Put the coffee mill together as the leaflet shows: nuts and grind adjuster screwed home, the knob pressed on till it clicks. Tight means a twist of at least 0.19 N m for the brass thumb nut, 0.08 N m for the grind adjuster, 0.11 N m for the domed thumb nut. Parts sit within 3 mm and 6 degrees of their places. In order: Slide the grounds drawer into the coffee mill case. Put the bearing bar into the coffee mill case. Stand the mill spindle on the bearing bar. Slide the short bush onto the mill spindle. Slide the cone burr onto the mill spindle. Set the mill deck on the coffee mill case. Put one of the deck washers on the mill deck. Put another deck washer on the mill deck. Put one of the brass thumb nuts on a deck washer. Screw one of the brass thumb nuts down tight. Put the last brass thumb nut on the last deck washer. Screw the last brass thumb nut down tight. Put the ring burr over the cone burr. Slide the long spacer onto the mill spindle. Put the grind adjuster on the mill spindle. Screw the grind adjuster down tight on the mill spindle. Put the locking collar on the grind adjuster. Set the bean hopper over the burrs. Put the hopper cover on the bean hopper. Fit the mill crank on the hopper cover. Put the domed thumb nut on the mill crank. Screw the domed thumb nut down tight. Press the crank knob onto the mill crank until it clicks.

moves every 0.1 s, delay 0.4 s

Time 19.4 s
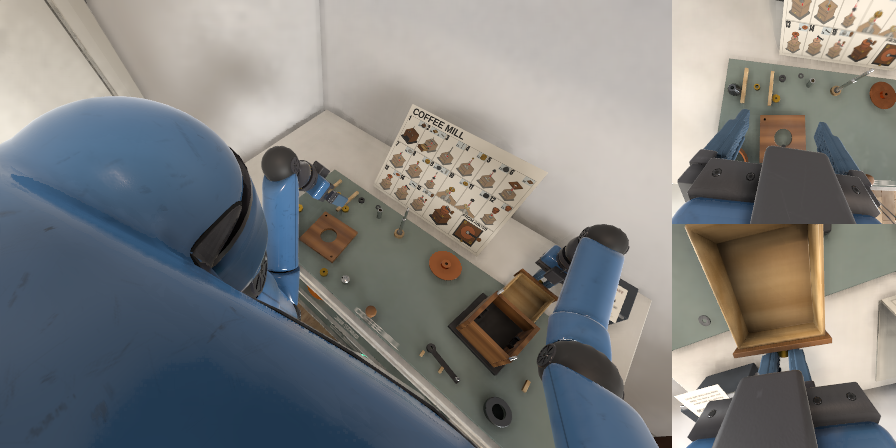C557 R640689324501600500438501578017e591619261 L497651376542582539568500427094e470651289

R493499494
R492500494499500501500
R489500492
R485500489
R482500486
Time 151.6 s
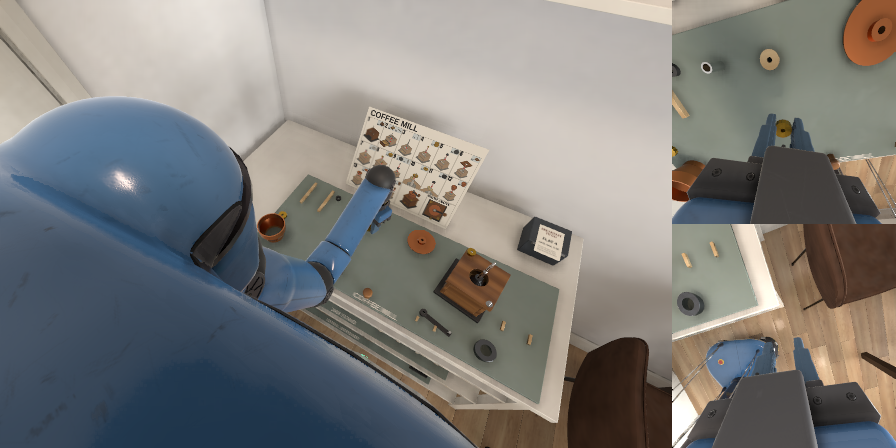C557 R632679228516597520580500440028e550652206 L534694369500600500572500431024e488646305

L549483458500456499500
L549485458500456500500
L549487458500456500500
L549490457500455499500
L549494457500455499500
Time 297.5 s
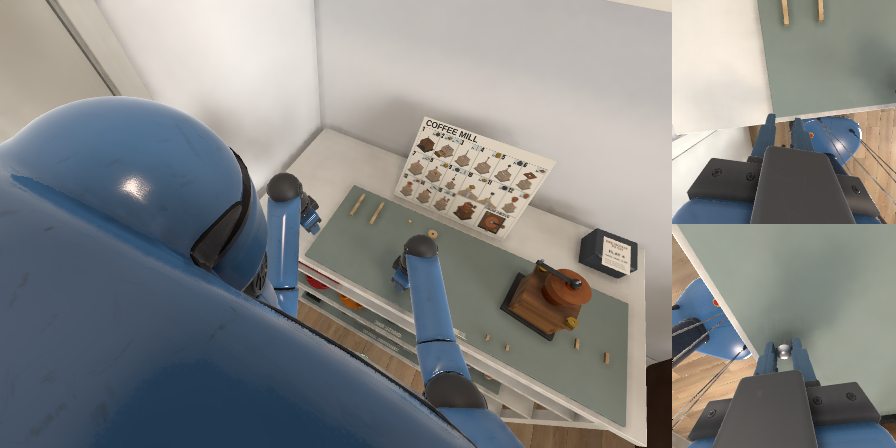C557 R551709331500600500566500575024e550639251 L483679363519597518568500427025e469652279

B499502502
B497503504
B498503504
hold
hold
hold
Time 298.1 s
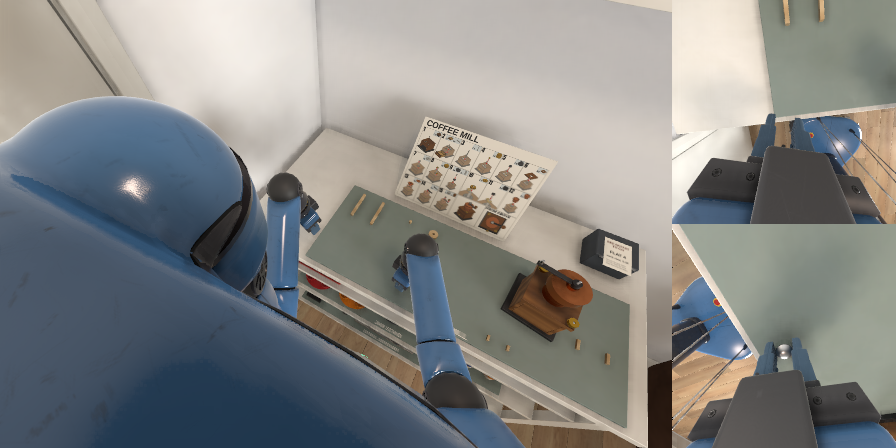C557 R551709331500600500566500575024e549639251 L482679363519597518568500427025e469652279

hold
hold
hold
R506495499500498500500
R517489497500495500500
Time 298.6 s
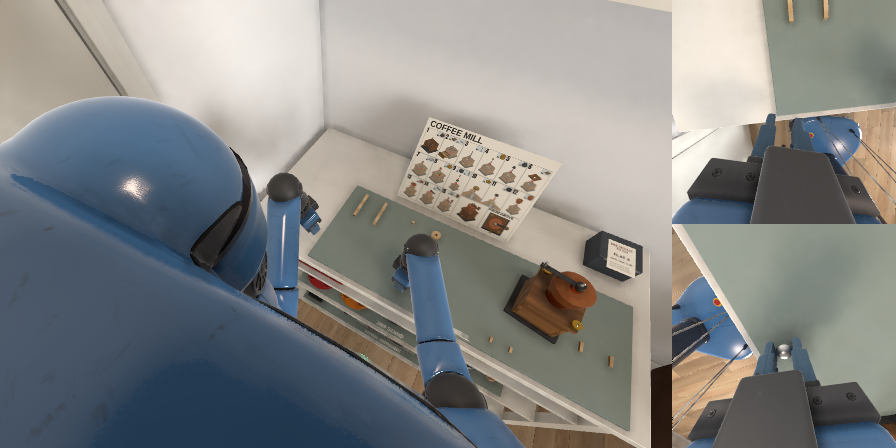C557 R551709331500600500566500575024e549639251 L482679363519597518568500427025e469652279

R531481494500490500500
R543473492500487500500
R550469490500485500500
R552467490500483500500
R553467490499483500500
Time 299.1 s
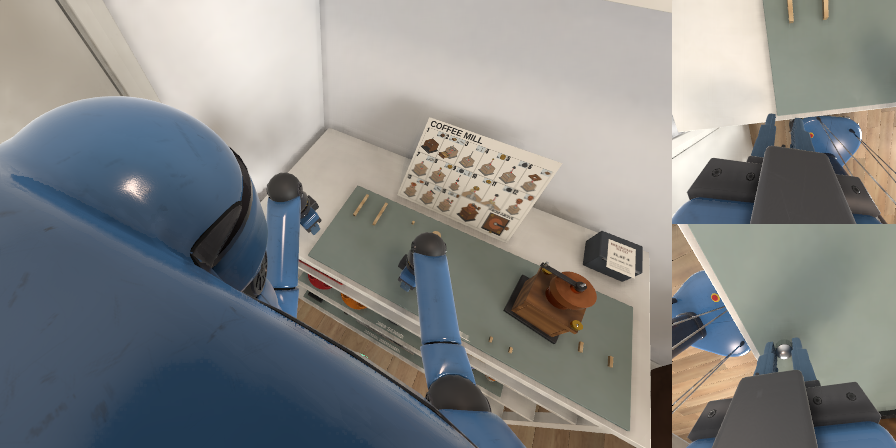C557 R557705330500600500561500579024e552640250 L483679363519597518568500427025e470652279

R553466491499484499500
R554466491500484499500
R554466490500483500500
R553466490500483500500
R553466491500483499500
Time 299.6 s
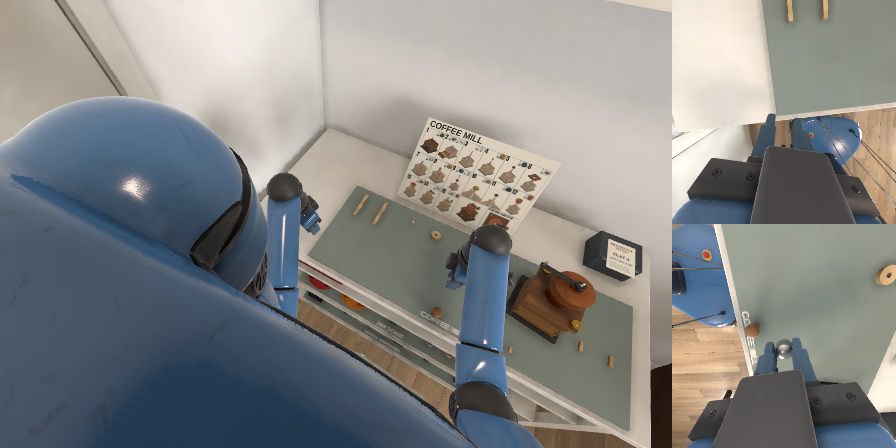C557 R585688325499600501534500594024e561640249 L483679364519597518568500427025e469652279

R554468491501483498500
R555470491503483497500
R556476490501483498500
R555484489498483500500
R549493490498484501500
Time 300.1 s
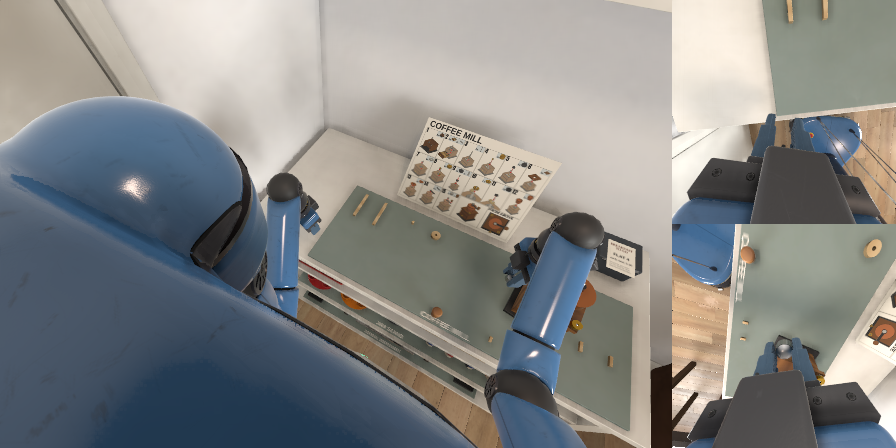C557 R618667319500600502499498600024e578633253 L482679363519597518568500427025e469652279

R540502492498487501500
R525506495499492500500
R512505498500496499500
R503503499
hold
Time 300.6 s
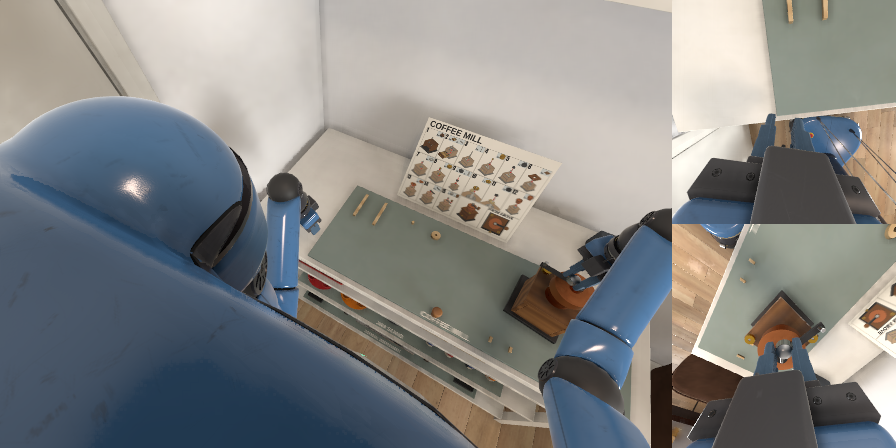C557 R646661314499600500469500595024e595621256 L482679363519597518568500427025e469652279

hold
hold
R503501502500500501500 L510499500501501499507
R506501503 L522498500502503497500
R507501503501500501500 L539496500503506494500
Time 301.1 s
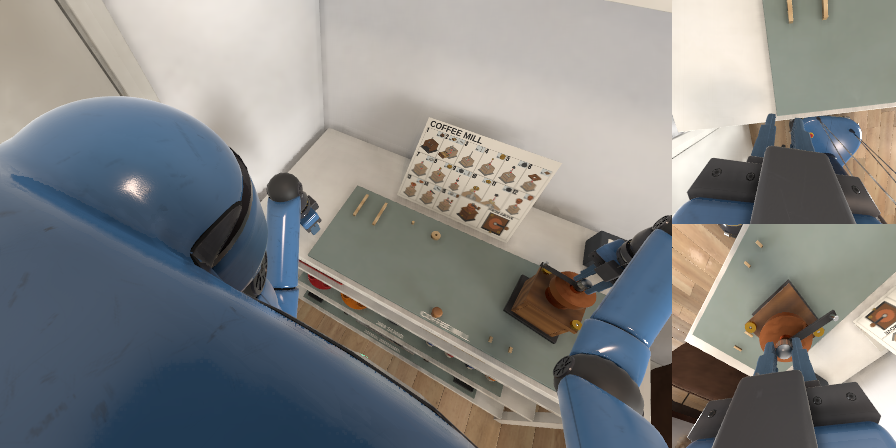C557 R649662313500600500466500594024e596620256 L483679363519597518568500427025e469652279

R506501503 L555495500505509492500
R503502501 L564494499505510490500
R501503500 L567494498505510489500
R500505500 L568494496505510489500
R500506500 L568493494504511489500
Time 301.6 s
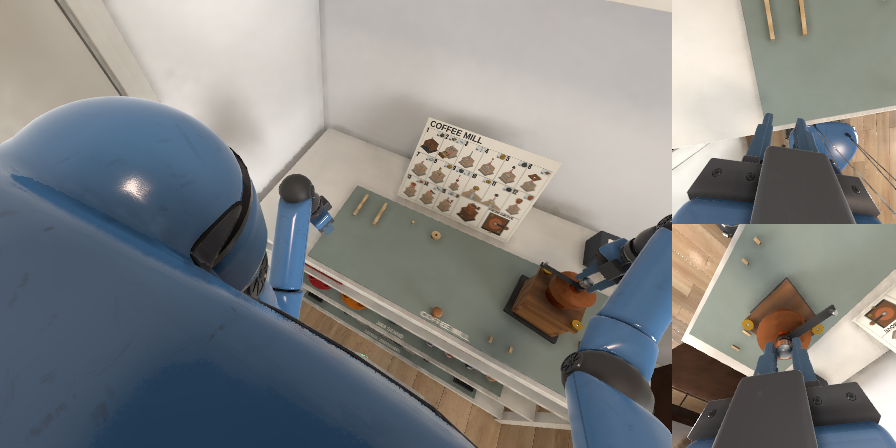C557 R652663315498600501465499594024e598618257 L496677364526594520563499422032e469652278

R499505500 L568493493504511489500
R500504500 L568493491504510489500
L567493488504510488500
L567493486503511488500
L567493484502511488500
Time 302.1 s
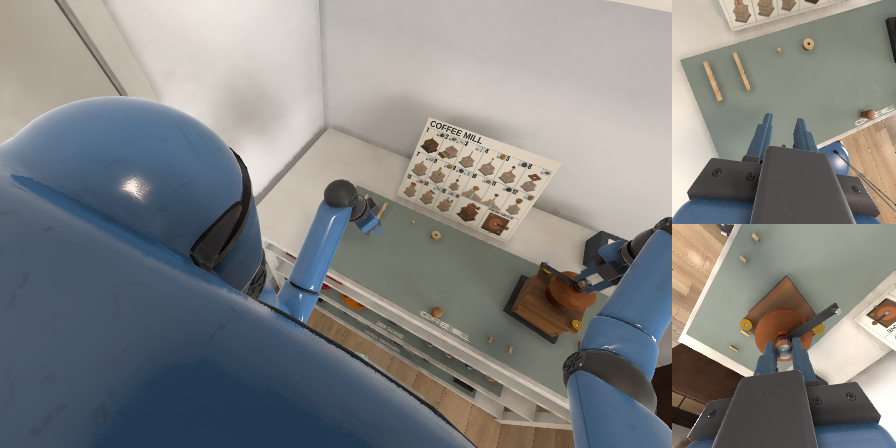C557 R652665315498600501465499594024e599617257 L533674362547586521546496411032e471652282

L567492483502511488500
L566492481502512488500
L565492479502512487500
L564492477501512487500
L563491475501513487500
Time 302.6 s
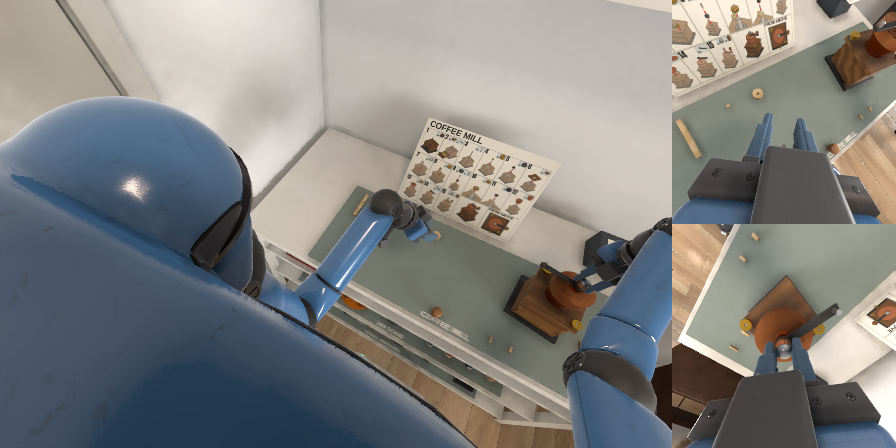C557 R652665315498600501465499594024e599617257 L574671353569571512524494403032e481650290

L563491474501513486500
L560492475500513486500
L551497478500511488500
L540502483500509491500
R499503500 L524505490499506494500
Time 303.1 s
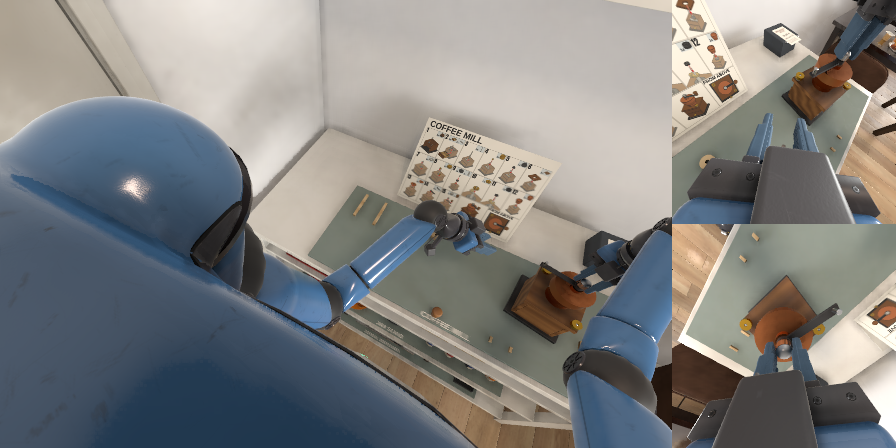C557 R652665315498600501465499594024e599617257 L607667342584554497501493400032e492647296

L511505496
hold
L501501501
L500501501
hold
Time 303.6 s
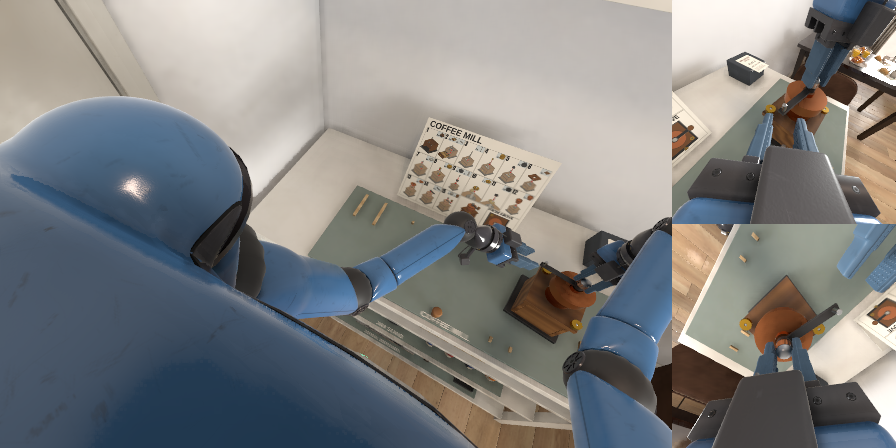C557 R652665315498600501465499594024e598617257 L628667332590539482483493402032e507640301

hold
hold
L501501501
hold
L501500501
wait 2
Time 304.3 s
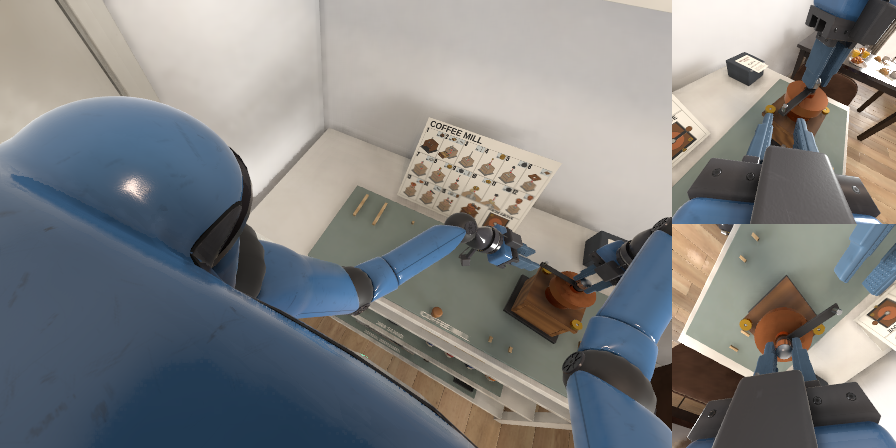C557 R652665315498600501465499594024e599617257 L629668332590539482483494402032e507640301

hold
L503500500
L507499499500501500500
L513499498
L517499497
L518499496499500501500
L518498497
L513498498
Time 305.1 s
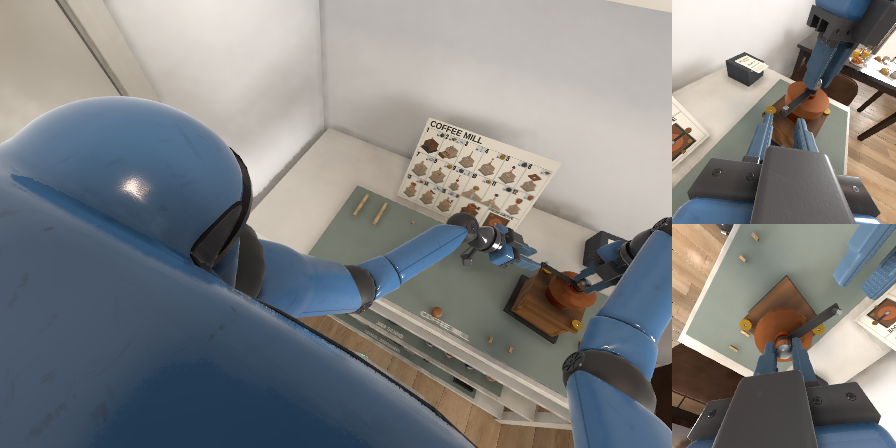C557 R652665315498600501465499594024e599617257 L630668332590539482483494402032e509639302

L508499498500500501468
L504500500
hold
hold
hold
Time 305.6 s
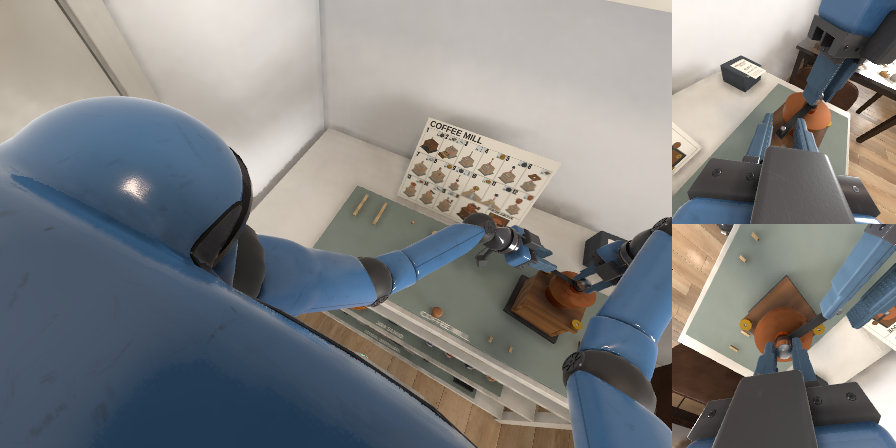C557 R652665315498600501465499594024e598617257 L640667330590539481483493402032e517633304

hold
hold
hold
hold
L500500499
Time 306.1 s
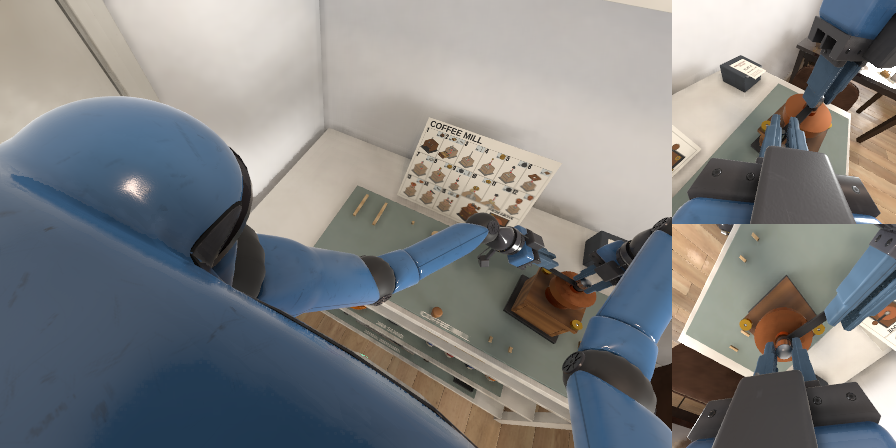C557 R652665315498600501465499594024e599617257 L640667330590540481483492402007e518633304

L499499499501500501500
L498498498503500502500
L498498497503500502500
L498498496503500502500
R500503500500504501500 L498498496503500502500
R500503500500524501500 L498498497503501501500
R500503500500545500500
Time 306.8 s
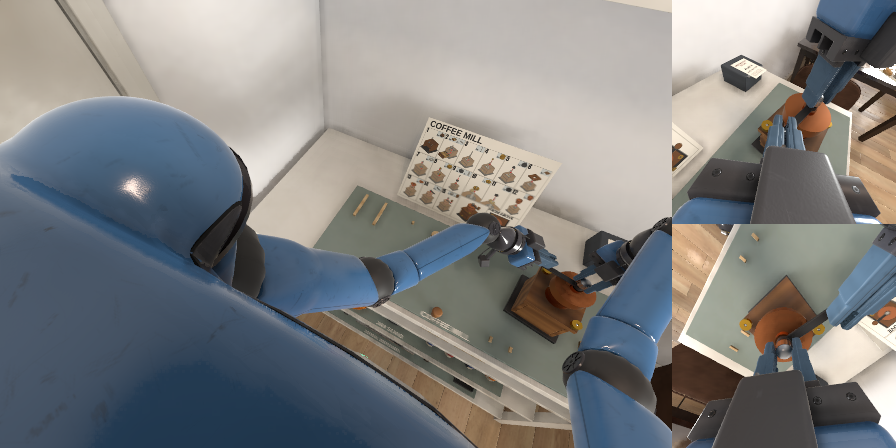C557 R652665315498600501465499594024e599617257 L640666330589542483483495402006e517634303

R500503501500554500500
R500503501500555501500
R500503501500555501500
R500503500500556500500
R500503500499556500500
